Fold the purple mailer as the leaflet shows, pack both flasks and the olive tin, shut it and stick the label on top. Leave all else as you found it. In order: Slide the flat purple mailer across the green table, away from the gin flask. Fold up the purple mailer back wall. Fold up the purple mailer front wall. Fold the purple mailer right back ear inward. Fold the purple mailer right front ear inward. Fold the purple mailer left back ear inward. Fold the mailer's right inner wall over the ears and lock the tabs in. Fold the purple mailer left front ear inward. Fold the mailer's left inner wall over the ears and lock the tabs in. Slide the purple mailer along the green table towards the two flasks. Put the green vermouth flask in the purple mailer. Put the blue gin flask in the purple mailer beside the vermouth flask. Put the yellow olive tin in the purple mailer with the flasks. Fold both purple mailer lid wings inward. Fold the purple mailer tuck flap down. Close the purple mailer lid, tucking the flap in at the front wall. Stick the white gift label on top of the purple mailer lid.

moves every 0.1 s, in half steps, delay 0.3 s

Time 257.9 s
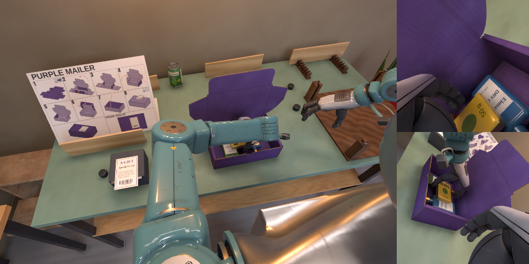C554 R599636365503600508408500539083t515498625i522596625m505596625e676580309 L536662365487599497520500402083t516502624i521404625m504404625e482592315

L474422490500512500500
L449444478497524499500
L427472468497534499500
L418486464499538498500e388472453
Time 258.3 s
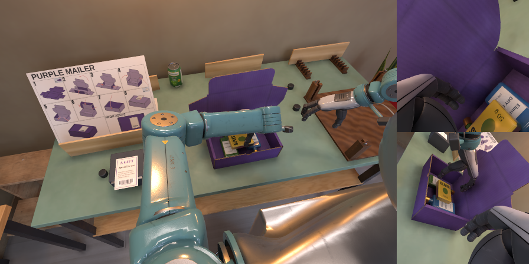C554 R599636365503600508408500539083t515498625i522596625m505596625e676580309 L533647364487599498516501401083t516502624i521404625m504404625e475584316

L418488464499538498500e392468443
L418486464499538498500e398468433
L417488462499538498500e404470423
L416486465498538497500
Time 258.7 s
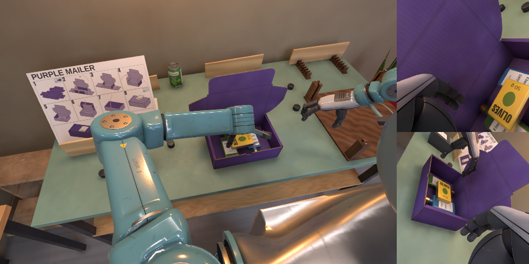C554 R599636365503600508408500539083t515498625i522596625m505596625e676580309 L517642357488599501489500401083t516502624i521404625m504404625e452578307

L416488465496538497500
L416488465499538498500
L418488464499538498500
L421488466497538499500
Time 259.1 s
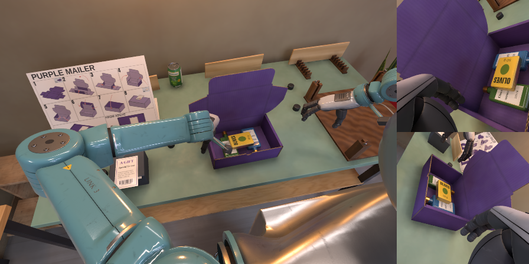C554 R599636365503600508408500539083t515498625i522596625m505596625e676580309 L499640349490599504461500408083t516502624i521404625m504404625e433571289

L426488470497534499500
L442490478499526498500
L462494485502518499500e488482466
Re501496502 L482498492500510500500e497490486
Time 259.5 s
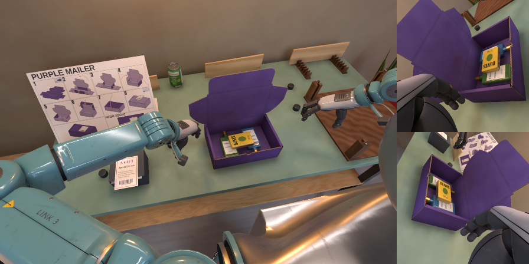C554 R599636365503600508408500539083t515498625i522596625m505596625e676580309 L482637342493600505438500422083t516502624i521404625m504404625e424565271

L494498497
L499500498
hold
hold
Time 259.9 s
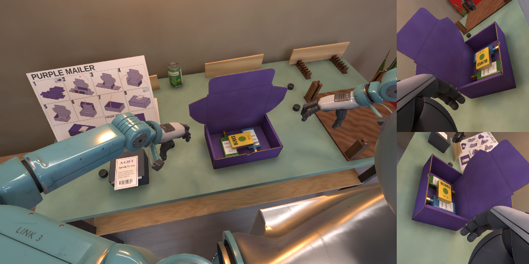C554 R599636365503600508408500539083t515498625i522596625m505596625e676579309 L477636340494600506432501427083t516502624i521404625m504404625e422563266

hold
Re499508498
Re497522495
Re495532491
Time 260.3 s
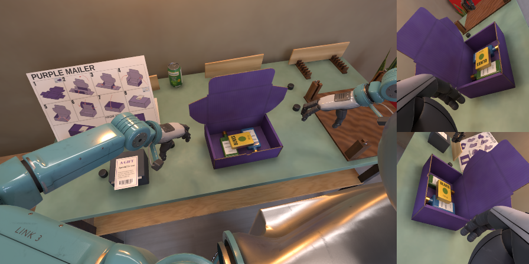C554 R599636365503600508408500539083t515498625i522596625m505596625e676580309 L477636340494600506432500427083t516502624i521404625m504404625e422563266

Re492538491
Re490544487
Re487546489
Re484548488
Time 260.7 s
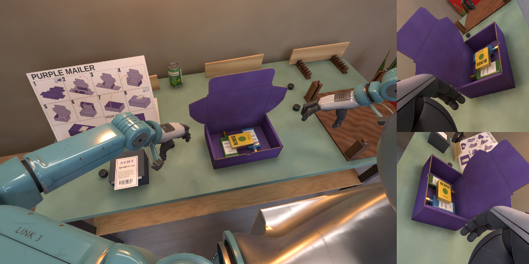C554 R599636365503600508408500539083t515498625i522596625m505596625e675586307 L477636340494600506432500427083t516502624i521404625m504404625e422563266

Re479552487
Re474556487
Re469560485
Re463562487
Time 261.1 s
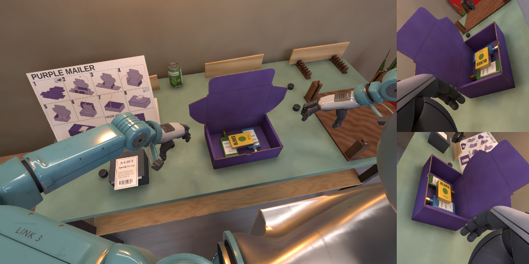C554 R599636365503600508408500539083t515498625i522596625m505596625e672596305 L477636340494600506432500427083t516502624i521404625m504404625e422563266

Re466548489
hold
hold
hold
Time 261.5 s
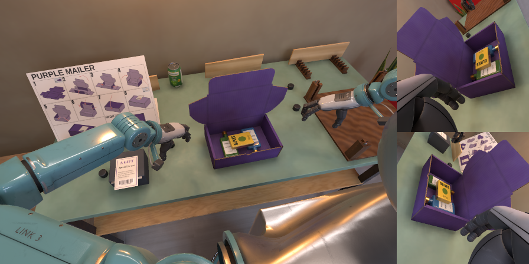C554 R599636365503600508408500539083t515498625i522596625m505596625e665608302 L477636340494600506432500427083t516502624i521404625m504404625e422563266

hold
Le499518494
Le499532489
Le499538487
Le500534488
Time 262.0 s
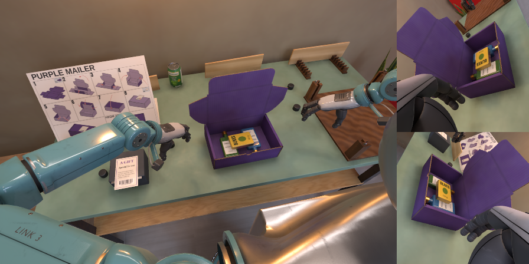C554 R599636365503600508408500539083t515498625i522596625m505596625e664609302 L477636340494600506432500427083t516502624i521404625m504404625e422564266

Le501532490
Le502532492
Le502530492
Le504534491
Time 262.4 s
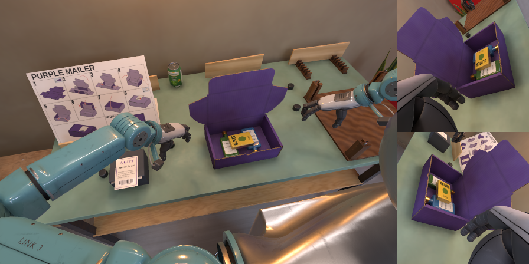C554 R599636365503600508408500539083t515498625i522596625m505596625e664608302 L477636340494600506432500427083t516502624i521404625m504404625e422572263

Le507536492
Le508540491
Le509538492
Le509540492
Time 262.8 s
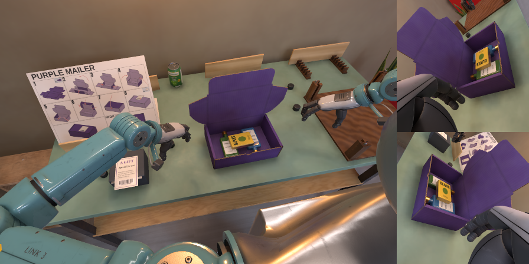C554 R599636365503600508408500539083t515498625i522596625m505596625e664608302 L477636340494600506431500427083t516502624i521404625m504404625e423579261

Le512542493
Le517546493
Le519550494
Le525554495
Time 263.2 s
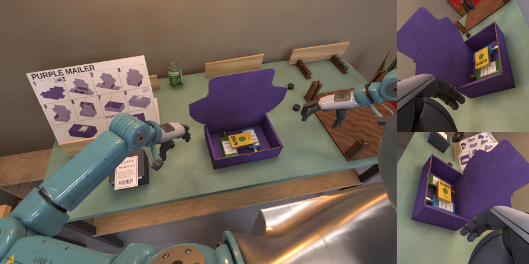C554 R599636365503600508408500539083t515498625i522596625m505596625e664609302 L477636340494600506432500427083t516502624i521404625m504404625e425588259

Le529558495
Le536562498
Le541564500
Le540556503
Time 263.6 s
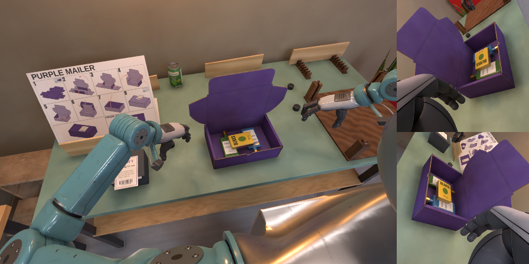C554 R599636365503600508408500539083t515498625i522596625m505596625e664608302 L477636340494600506431500427083t516502624i521404625m504404625e430599258

hold
hold
L500500500
hold
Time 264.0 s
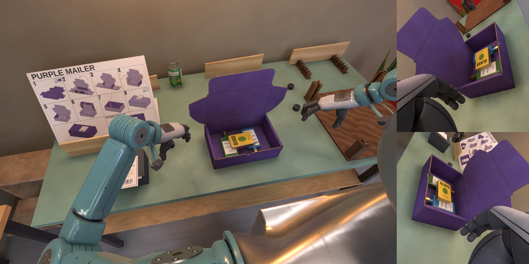C554 R599636365503600508408500539083t515498625i522596625m505596625e664609302 L477636340494600506431500427083t516502624i521404625m504404625e437610258

hold
R492494507504490503500t500505500i499494500m500494500 L503494510504512500500t500494500i500506500m500506500
R486486515505478504500t500511500i499489500m500488500 L509486520506524499500t500488500i500511500m500511500
R480482521507470505500t500511500i500488500m500488500 L510482526508530498500t499488500i500512500m500512500
R479480523508468507500t500511500i500490500m499494500 L511482528510532497500t499497500i500501500m500503500
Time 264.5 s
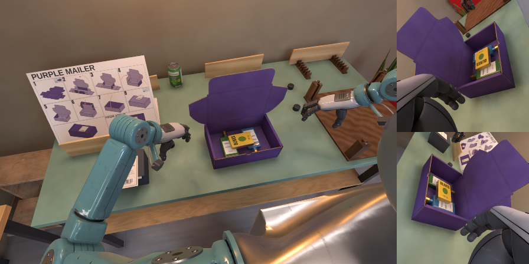C554 R598636365502600509407499537081t515499625i521594625m505595625e664609302 L477636340494600508429501429081t516501624i521405625m504405625e437609258

R478480522509466508500t500503500i500495500m499495500 L512480530511534496500t500495500i500504500m500502500
R478480522509466508500t500503500i500497500 L512480530511534496500t500499500m500502500
R476482523508466507500t500501500m500499500 L512480530511534496500t500496500i500505500m500505500
R477482524508466507500t500508500i500494500m500498500 L512482530510534497500i500502500m500501500
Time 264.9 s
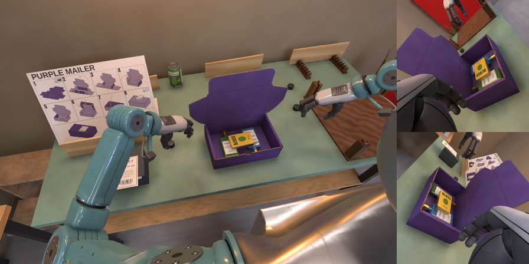C554 R594632370495599515401493514056t515511625i521581625m504583625e660608309 L480632347499599515415507448063t515492624i521414625m504414625e438608265

R479480523508466507500t500499500i500499500m501500500 L510480531510534497500t500489499i500506499m500503499
R479480523508466507500t500506500i500496500m500497500 L509480529510534497500t500501500i500501500m500501500
R479480523507466508500t500498500i500503500m500499500 L511480528511534496500t500494500i500505500m500504500
R479482523507466508500 L510482531511534496500t500503500i500499500m500501500
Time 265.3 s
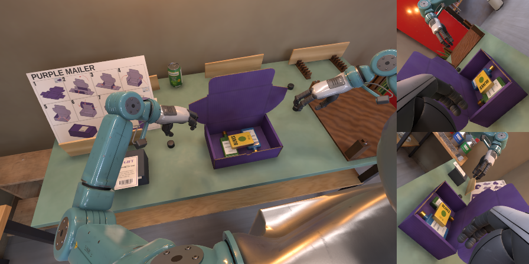C554 R588627375485597518402488487049t515515625i521577626m504581625e654607316 L482627353506597522405513473053t515487624i521419625m504418625e441607275

R477482524508466507500m500501500 L510482531510532497500i500499500
R477480524510466506500 L510482531511532499500m500499500
R479480523508466507500 L510480531511534499500
R479480523508466507500 L510480531510534497500
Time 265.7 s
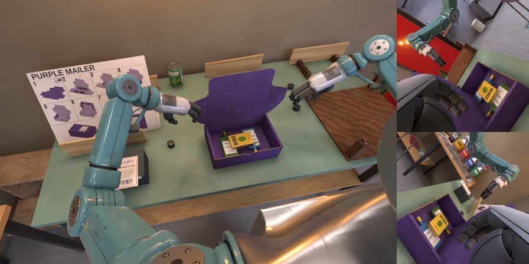C554 R583623380475595519409484462051t515514625i521580626m504580625e646604325 L485623360516595527401517498050t515485624i521421625m504420625e445604285

R477482524508466507500 L512480530511534496500
R475484525508468507500 L513484532511532496500
R469496522508472507500 L520496532510526497500
R460512518507480505500 L528512533509518500500
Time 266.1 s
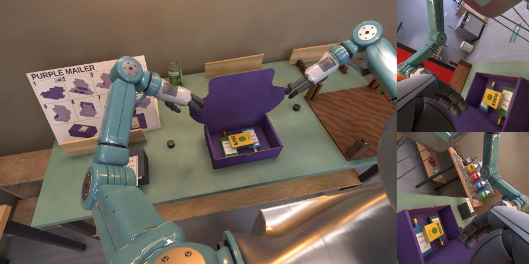C554 R577618386464592516425482437052t515513625i521580626m504580625e636598333 L488618368527592530406518528052t515487624i521420625m504420625e451599296

R458528512504494503500 L532530528504506500500
R462536505501508502500 L532536521500494500500
R477528499498520501500 L524528510499482498500
R489512497497528502500 L512512500498472497500
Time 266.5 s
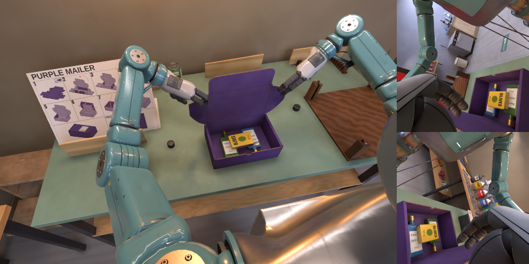C554 R570621389460590515433482428052t515513625i521580626m504580625e626594338 L493621374531590531410518539052t515487624i521420625m504420625e458595304

R495506496495534503500 L505506497495466496500
R494506494493536504500 L507506496494464494500
R496506493492536507500 L507506496495464491500
R496504493491536508500 L507504496496464489500
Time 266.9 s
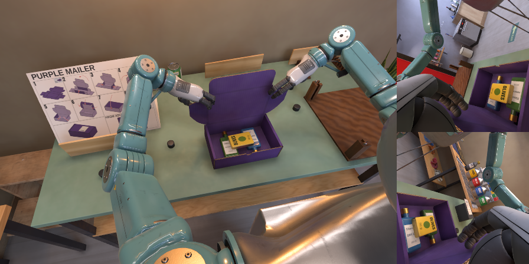C554 R567625389462590521421480442052t515513625i521580626m504580625e629600334 L497625375527590534404520521052t515487624i521420625m504420625e457601299

R498504492489536509500 L506504494495464487500
R498502492488534511500 L506502494494466485500
R498500492489534513500 L505500493494466485500t502498500m499500500
R498500492491534512500t502502500 L506500494496466484500
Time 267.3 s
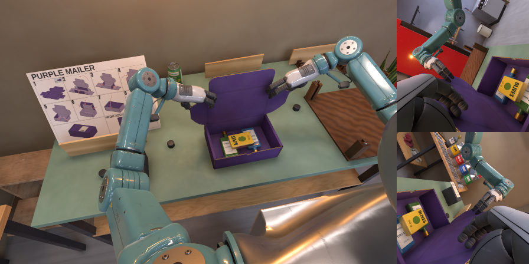C554 R566626388464590524410473467053t514512625i521580626m504581625e634608327 L498625374524590537404528495053t514488624i521420625m505420625e455608291

R497500490492534514500 L507500492497466483500t503498501m498501500
R497500490493534516500 L507500492497464483500t503498501
R497502490494536515500 L508502493500464484500t503498501
R494502490494536515500t503502500m499500501 L508502493501464486500
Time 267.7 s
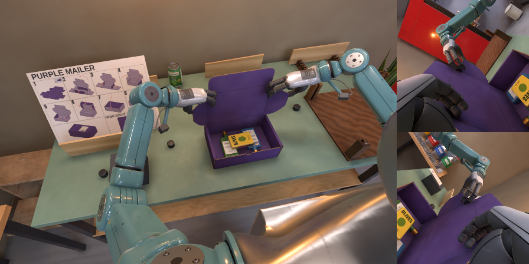C554 R565625386462588527408463492053t514513624i521580626m504581625e639614320 L499625372525588540412538470053t514487624i521420625m505420625e454614283

R494502490496536514500 L508502493504464486500t503498500m499500501
R492504491500536512500 L510502494505464488500t504499500
R491504489502536512500t504500500 L513504495506464490500
R490502490502536512500 L513504495508464489500m500499500
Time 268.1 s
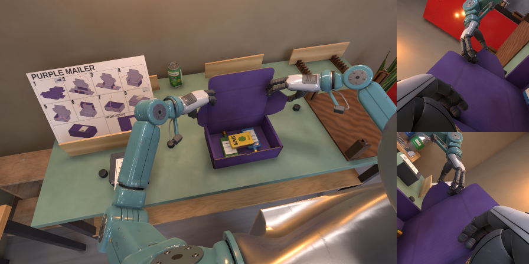C554 R564625384461586534413453517051t514514624i521580626m504580626e641620311 L501625371522585547427547449051t514486625i521420625m504420625e455620274

R490502490504536511500 L513502495508464491500
R488502491505536509500m500500499 L514502497508464493500t503501500m500498500
R486504492505536509500t504500499 L515504498509464495500e591542470
R487504493505538509500 L513504499509464495500e591534470
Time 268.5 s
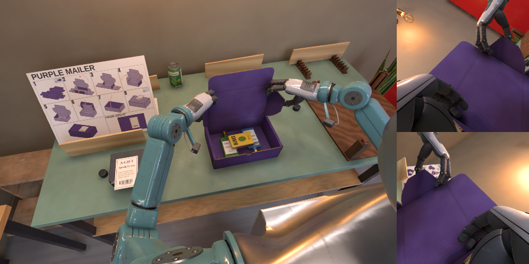C554 R563626382465581547427445540051t515514624i521580626m504580626e638628300 L503626370513581557449555434050t515486625i521420625m504421626e464628266

R487504493507538508500m500501500e425530441 L515504498509462495500e578524475
R485504494506536506500t502499500e437520448 L516504500509464495500m500498499e568516478
R485504494506530506500t502499501e448514460 L514504501507470496500t503500499e560512485
R489502497505524504500e461508471 L512502500504476500500e547506490
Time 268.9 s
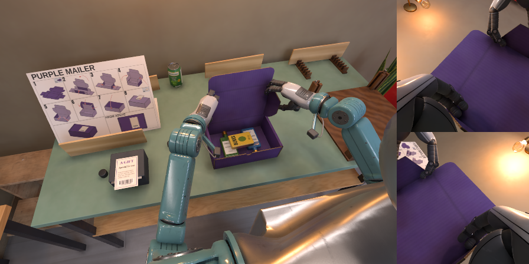C554 R561626381473577558442439554051t516514623i521580626m504580625e624635288 L505626370502577564468561428051t515486625i521420625m504420626e481635260

R492502498 L507502501503486501500
R497500499t501500501 L503500501500498500500t502501500
R507492496498488497500e546492525 L495492496497512499500m499499500e448494509
R516482491495476496500e588480551 L489482488494524501500m499499501e405484514
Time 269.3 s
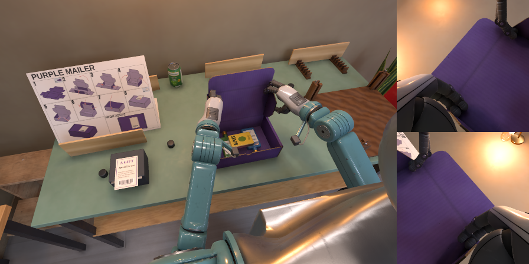C554 R559626381481574564453436561053t516513624i521580626m504580625e616637282 L507626370491574566481564426052t516487624i521420625m504419625e490637257

R523470487493466495500t501501500e608466561 L485474481493532504500m500500501e386472518
R528462484493464495500e606454562 L483468478491534505500t501499501
R532450484490466499500e599444557 L477462476489534504500m500502500
R536440487487472505500t500501500 L471462477484534504500t500498501m500501500
